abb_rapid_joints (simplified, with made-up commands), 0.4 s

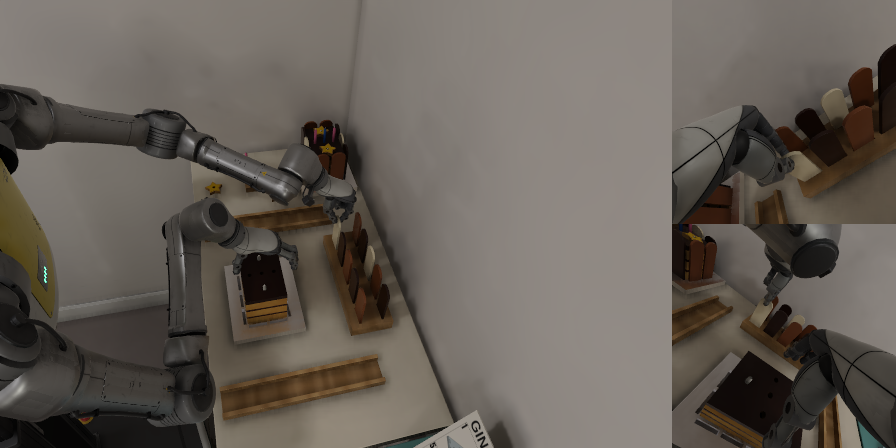R joints 27 5 -58 107 -13 -105 72, 524 34 160, 2 -1 -100, 98 -20 2, 104, tips 8 -16 130, 24 114 134, 7 118 132, -11 119 128. L joints 49 28 -56 79 29 -60 48, 763 110 140, 0 0 -100, -98 20 0, 0, tips 18 -43 132, 18 -59 134, 7 -48 68, -11 -47 60. Torso joints 928. Base. Camera 314 -623 1105, 34 56 -75, 90 -44 8
T_ROB_R: MoveAbsJ [26.9,4.6,-57.6,106.5,-12.8,-105.3,71.5], v10, fine, tool0;
T_ROB_R: g_MoveTo 103.7;
T_ROB_R: Set_thumb [8.1,-15.5,130.2];
T_ROB_R: Set_index [24.3,113.6,134.3];
T_ROB_R: Set_middle [6.6,118.1,132.4];
T_ROB_R: Set_ring [-11.3,118.7,128.2];
T_ROB_L: MoveAbsJ [49.0,28.4,-56.4,79.0,29.3,-60.0,48.0], v10, fine, tool0;
T_ROB_L: g_MoveTo 0.0;
T_ROB_L: Set_thumb [17.5,-43.3,132.5];
T_ROB_L: Set_index [17.8,-58.9,133.6];
T_ROB_L: Set_middle [6.9,-48.4,67.7];
T_ROB_L: Set_ring [-10.8,-46.8,60.4];
Set_torso [928.3];
Set_base [0.0,0.0,0.0];

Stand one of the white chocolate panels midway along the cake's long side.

T_ROB_R: MoveAbsJ [31.9,10.3,-48.6,106.1,-4.5,-102.8,66.6], v300, fine, tool0;
T_ROB_R: Set_thumb [8.0,-16.3,129.9];
T_ROB_R: Set_index [24.7,118.1,131.9];
T_ROB_R: Set_middle [6.6,117.4,132.8];
T_ROB_R: Set_ring [-11.3,118.8,128.2];
T_ROB_L: MoveAbsJ [50.1,30.8,-55.0,84.7,30.9,-64.7,48.6], v100, fine, tool0;
T_ROB_L: Set_thumb [20.5,-71.2,119.3];
T_ROB_L: Set_index [23.2,-31.8,119.1];
T_ROB_L: Set_middle [6.9,-48.3,68.4];
T_ROB_L: Set_ring [-10.8,-46.9,60.4];
Set_base [-0.1,-0.1,0.0];
